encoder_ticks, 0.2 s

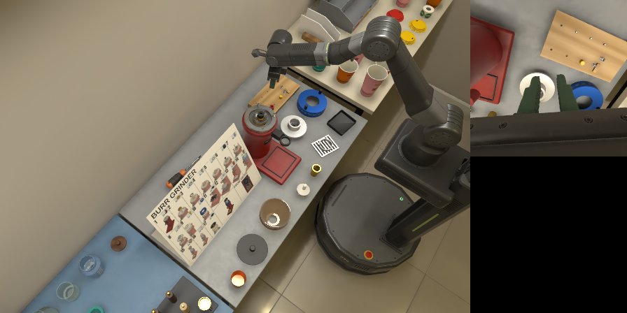R joints -17 56 58 0 66 -9, 690 120 238, 0 0 -100, 43 -90 0, 22. Torso joints 532. Base. Camera 235 1036 1450, 27 -39 -88, -79 -61 3
1859,2683,2711,2048,2799,1949,22,532,0,0,2048

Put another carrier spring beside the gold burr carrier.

1909,2719,2722,2047,2749,1986,22,532,0,0,2048
